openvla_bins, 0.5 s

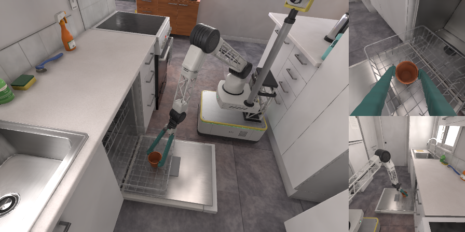R -150 332 1360, -42 83 35, -68 -55 49, 112. Camera 1472, 7 -71 -71

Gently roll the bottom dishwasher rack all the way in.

129 119 118 128 129 129 177
